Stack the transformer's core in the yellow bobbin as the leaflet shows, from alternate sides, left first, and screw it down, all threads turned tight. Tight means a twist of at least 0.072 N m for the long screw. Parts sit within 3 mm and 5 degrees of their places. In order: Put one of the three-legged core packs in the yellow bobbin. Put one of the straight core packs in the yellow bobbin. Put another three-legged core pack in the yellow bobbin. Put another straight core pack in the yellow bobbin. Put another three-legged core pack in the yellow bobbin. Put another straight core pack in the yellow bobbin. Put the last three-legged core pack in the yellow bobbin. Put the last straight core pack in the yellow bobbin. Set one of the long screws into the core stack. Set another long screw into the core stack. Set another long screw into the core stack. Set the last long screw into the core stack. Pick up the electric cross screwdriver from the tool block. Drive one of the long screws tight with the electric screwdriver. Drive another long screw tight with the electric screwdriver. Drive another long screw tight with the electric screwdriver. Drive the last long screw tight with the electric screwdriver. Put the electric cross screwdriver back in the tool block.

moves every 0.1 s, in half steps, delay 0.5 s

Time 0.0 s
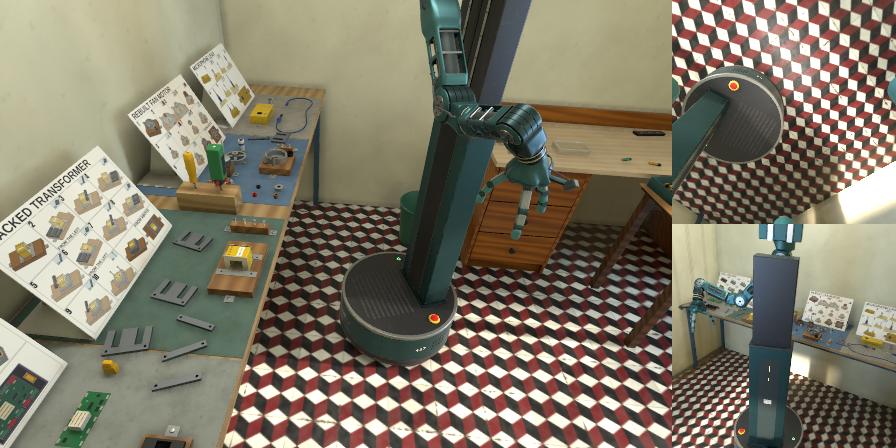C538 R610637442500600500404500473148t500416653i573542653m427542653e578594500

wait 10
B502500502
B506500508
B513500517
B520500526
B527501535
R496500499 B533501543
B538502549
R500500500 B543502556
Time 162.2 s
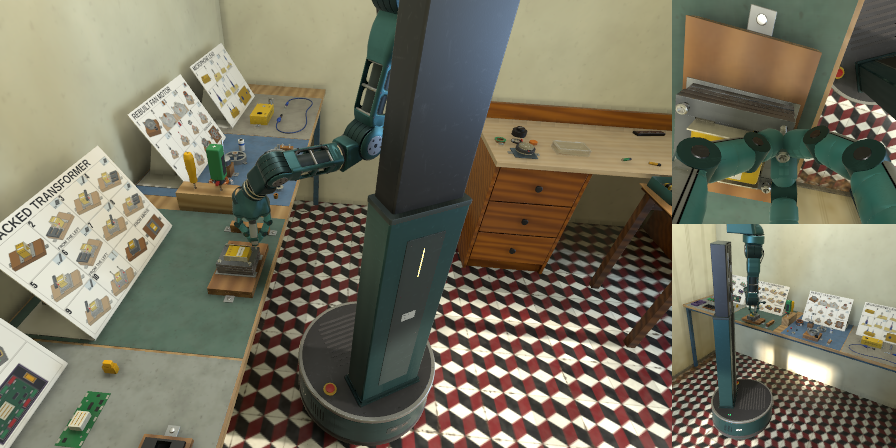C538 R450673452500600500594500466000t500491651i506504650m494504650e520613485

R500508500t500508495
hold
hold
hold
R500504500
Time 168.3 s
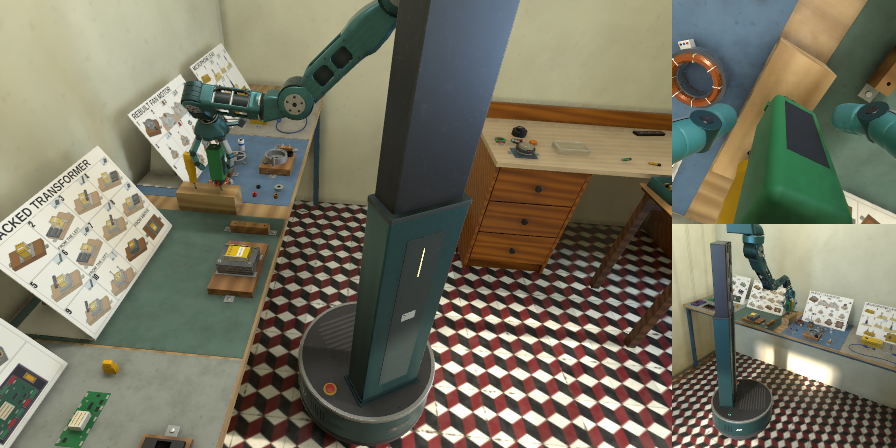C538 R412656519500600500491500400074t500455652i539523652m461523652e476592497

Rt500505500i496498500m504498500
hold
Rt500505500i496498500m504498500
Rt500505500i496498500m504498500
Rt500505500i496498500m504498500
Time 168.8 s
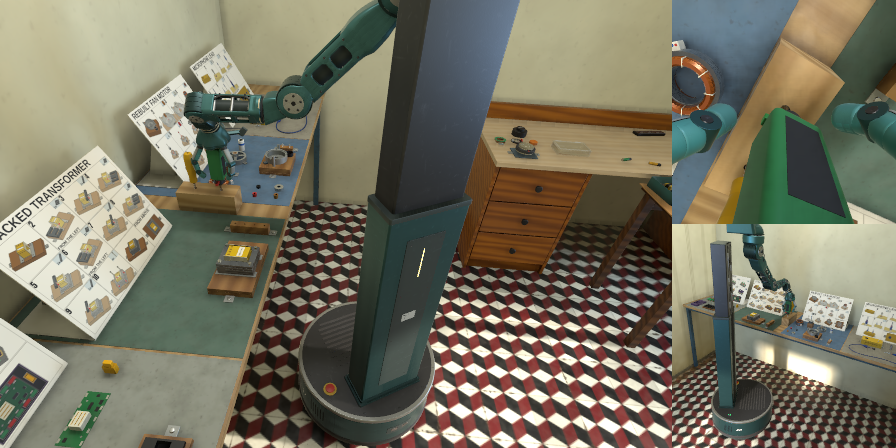C538 R412661519500600500492500400074t500455652i539523652m461523652e475592497

Rt500505500i496498500m504498500
Rt500505500i496498500m504498500
Rt500505500i496498500m504498500
Rt500505500i496498500m504498500
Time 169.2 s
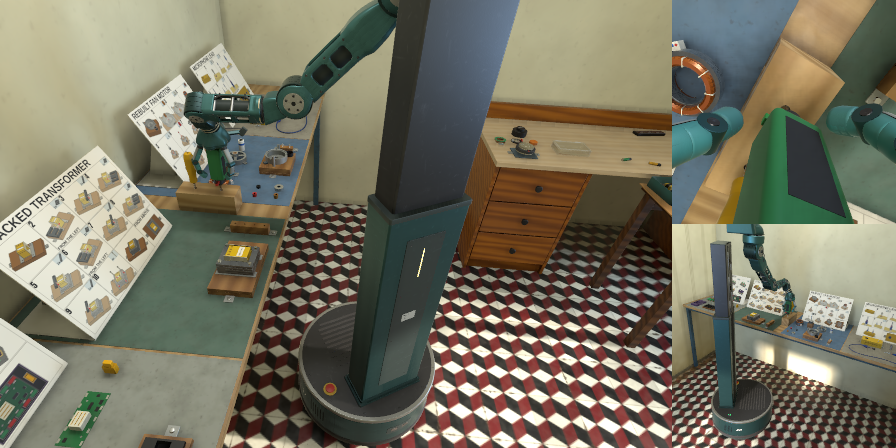C538 R412661519500600500492500400065t500460652i536521652m464521652e475592497

Rt500505500i496498500m504498500
Rt500505500i496498500m504498500
Rt500505500i501500500m499500500
Rt500505500
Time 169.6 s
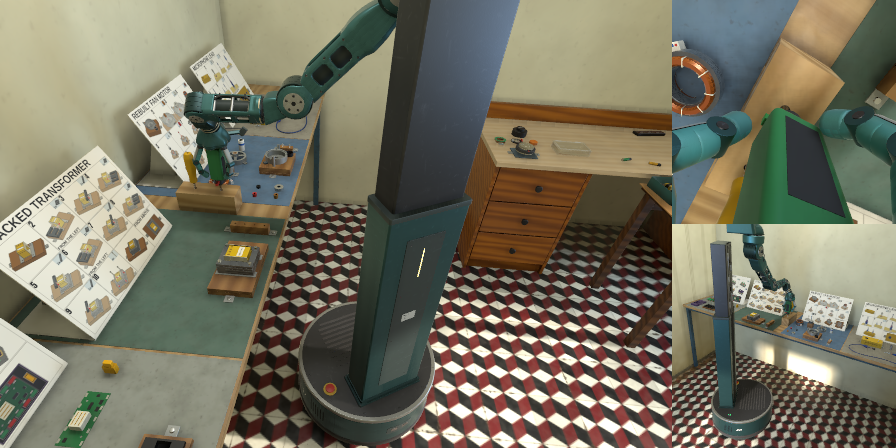C538 R412661519500600500492500400053t500467652i531518652m469518652e475592497

Rt500505498i493496498m507496498
Rt500515493i478488491m522488491
Rt500524487i467481482m533481482
R500486500t500526486i465480479m534480479
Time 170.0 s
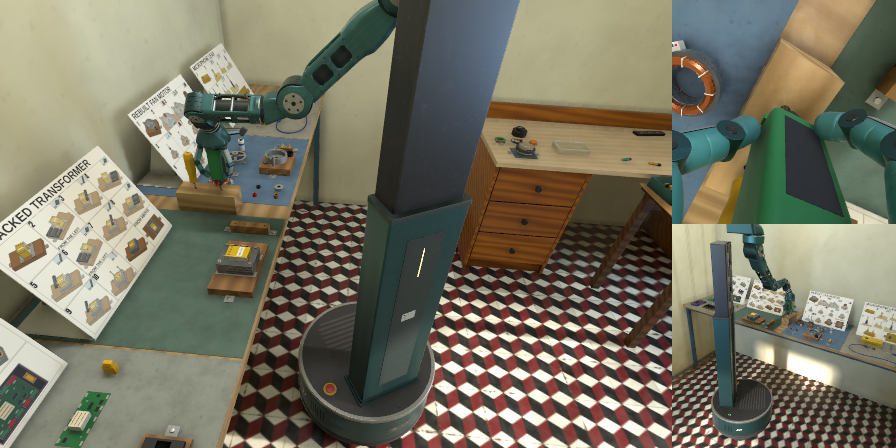C538 R412661519500600500492500400045t500473653i528516652m472516652e475592497

R500464500
R499440498t500524487
R502430499
R503424495
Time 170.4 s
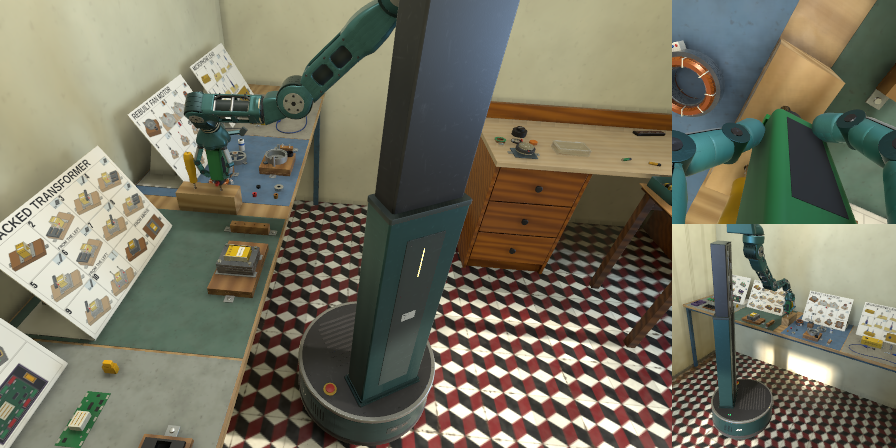C538 R412661519500600500492500400040t500477651i527515652m473515652e475592497

R504422486502498499500
R511438457502490499500
R521468419499478498500
R530492392499464498500
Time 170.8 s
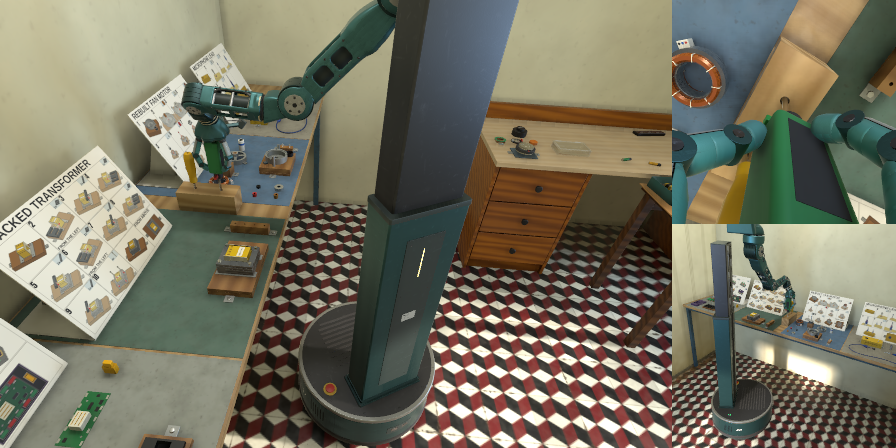C538 R412653519500600499492499400038t500478651i526515652m474515652e476593497

R533500381500454500500
R533500381500446500500
R532500385500444500500
R532500385498444501500
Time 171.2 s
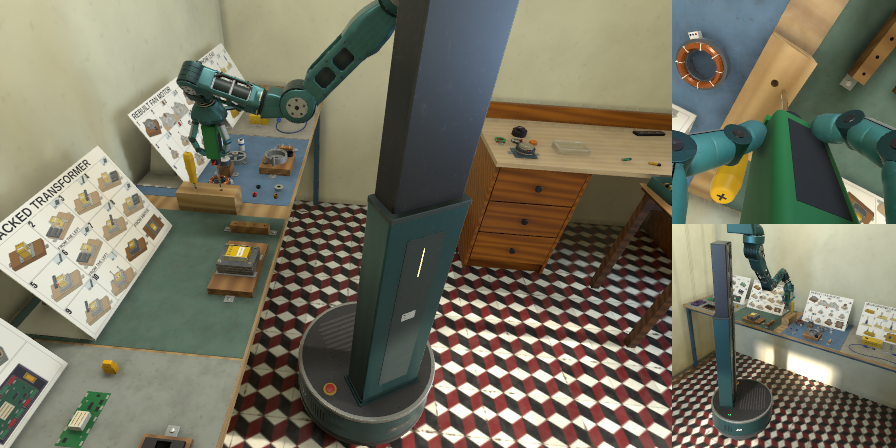C538 R413640513499600500496500400038t500478651i526515652m474515652e477594495

R532500383498444499500
R531498388499450498500
R528498399500462500500
R523504419498474501500
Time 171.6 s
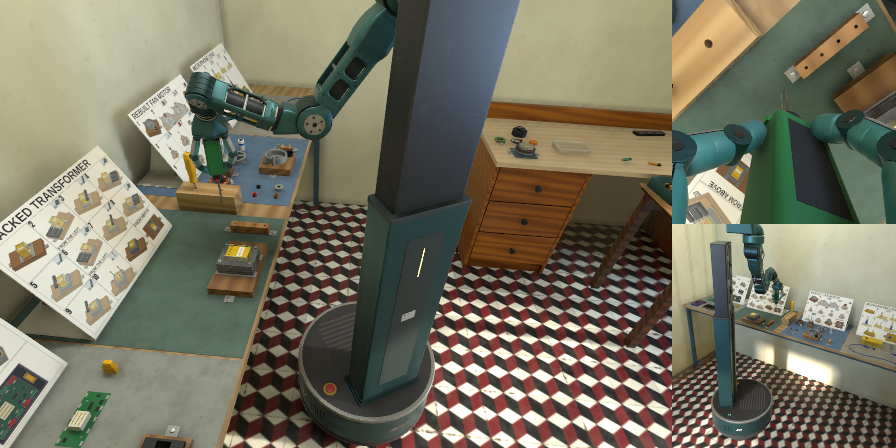C538 R420640488500600501530501405038t500478651i526515652m474515652e486600485

R515510444498484501500
R510512470498492499500
R503506489
Rt500523488i466480479m534480479
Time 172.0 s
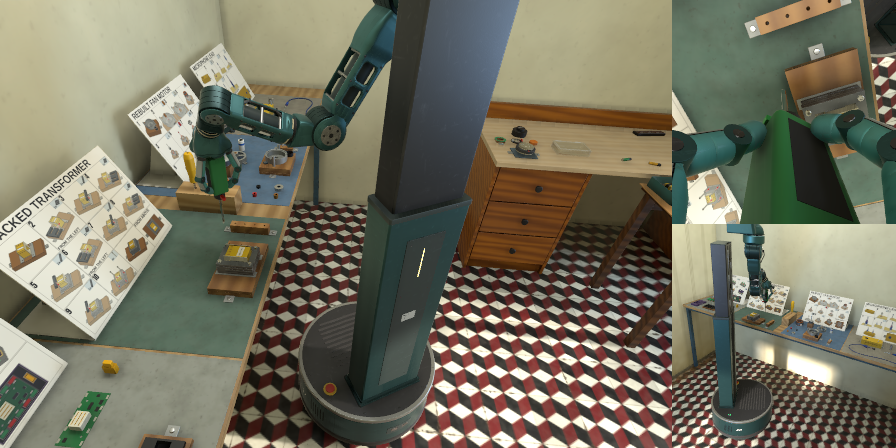C538 R427640462500600501565501424038t500478651i526515652m474515652e495603476

hold
hold
R501508502498500499500
R501516502495500495500
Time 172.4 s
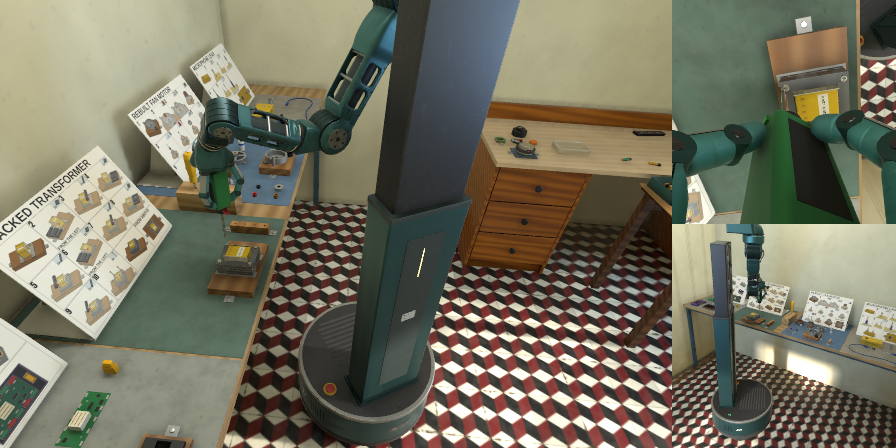C538 R430642454500600500571500430038t500478651i526515652m474515652e497603473

R501518502
R501510502
R501510502
R500512500
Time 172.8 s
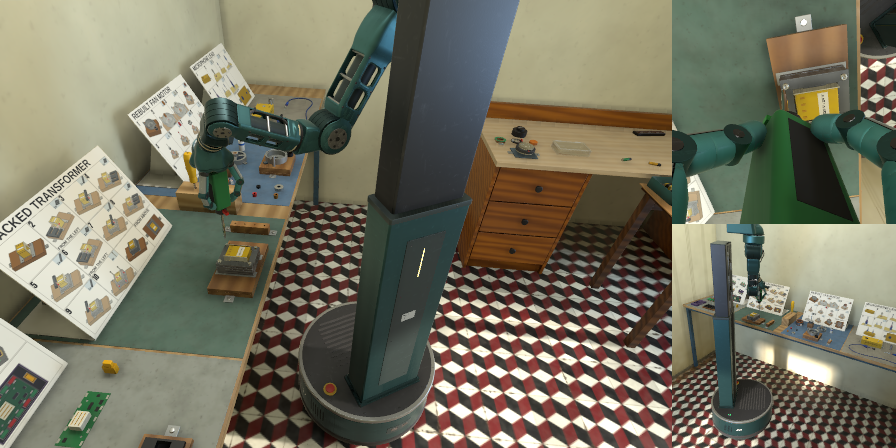C538 R429642454500600500571500430038t500478651i526515652m474515652e497603473

R502514499
R502512499
R502512501
hold
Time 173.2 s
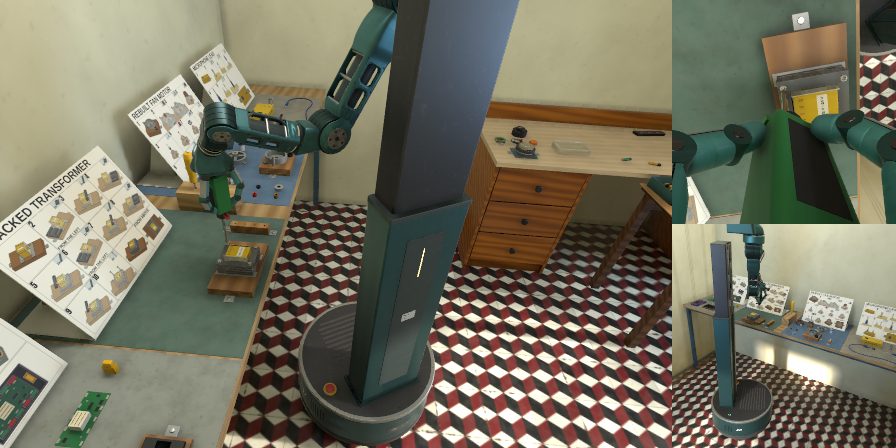C538 R430646454502600497571496430038t500478651i526515652m474515652e497604474

hold
R500512500t500522489
hold
hold
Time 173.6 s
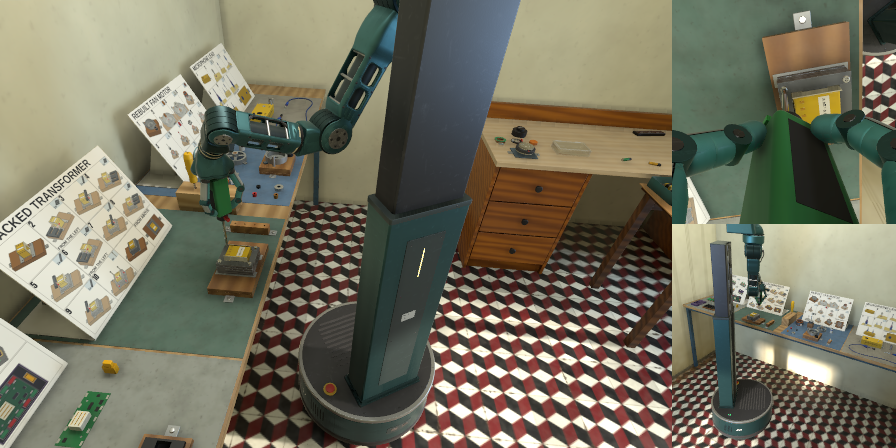C538 R429647454502600497571497430038t500478651i526515652m474515652e497604474

R502512501
hold
hold
hold
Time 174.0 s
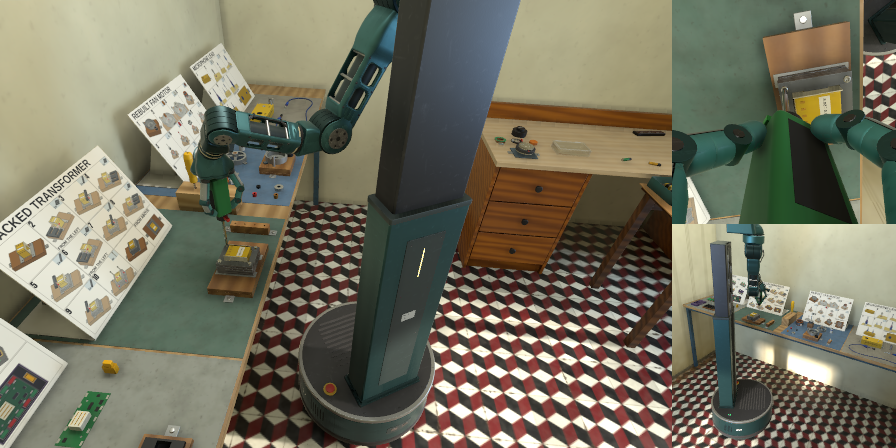C538 R429647454502600497571497430038t500478651i526515651m474515651e497604474

R502512501
hold
hold
R502512499
